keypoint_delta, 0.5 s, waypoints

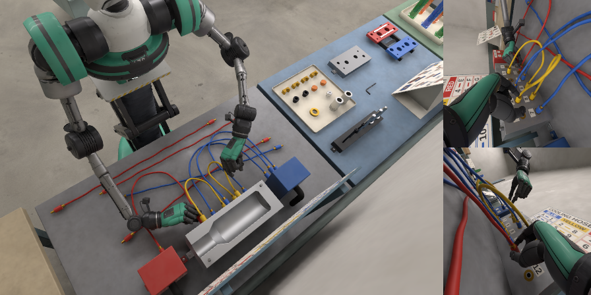R 19 1017 226, 83 54 -14, 54 -70 46, 5, tips 15 33 124, 16 60 125, 7 45 63, -10 42 56, -22 41 51. L 152 929 382, 40 75 -53, 80 0 60, 15, tips 15 -26 124, 15 -67 126, 7 -44 74, -10 -40 66, -22 -39 59. Base. Camera 1068, 9 89 46, 99 -10 0

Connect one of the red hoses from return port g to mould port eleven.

R507499488501498507496504503t502517494i503484494m500499501r500500500l500500500 L500500500504500503497500497t500501500i500500500m500500499r500500500l500500499 B500500500
